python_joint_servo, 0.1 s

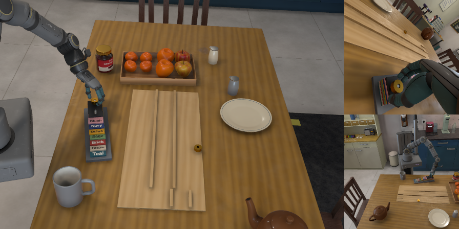R joints -77 52 -30 95 -14 51 120, 387 265 71, -1 0 -100, 57 -82 0, 39, tips 12 14 104, 20 66 105, 5 66 105. Torso joints 562. Base. Camera 292 -963 1027, 23 73 -64, 96 -26 5
arm.servo_j([-1.338, 0.911, -0.521, 1.665, -0.247, 0.894, 2.096])
arm.gripper.move(0.039)
arm.move_thumb(0.012, 0.014, 0.104)
arm.move_index(0.020, 0.066, 0.105)
arm.move_middle(0.005, 0.066, 0.105)
torso.move(0.562)
base.move(0.000, 0.000, 0.000)

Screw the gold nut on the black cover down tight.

arm.servo_j([-1.365, 0.870, -0.534, 1.740, -0.312, 0.799, 2.042])
arm.gripper.move(0.037)
arm.move_thumb(0.013, 0.015, 0.105)
arm.move_index(0.020, 0.065, 0.105)
arm.move_middle(0.005, 0.064, 0.106)
